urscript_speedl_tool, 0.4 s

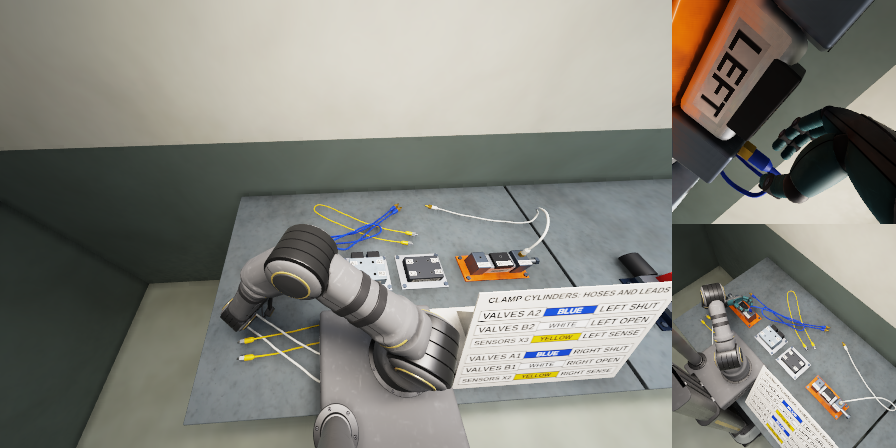R -87 591 299, 94 14 31, -32 0 95, 27, tips 13 19 104, 20 59 105, 5 59 105. Base. Camera 1543, 0 81 59, 100 0 0

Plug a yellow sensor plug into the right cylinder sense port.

speedl(in_tool([-0.061, 0.000, -0.085, 0.00, 0.00, 0.00]), a=5)
rq_move(176)
set_thumb([0.000, 0.000, 0.000])
set_index([0.000, 0.000, 0.000])
set_middle([0.000, 0.000, 0.000])
set_base([0.000, 0.000, 0.000])
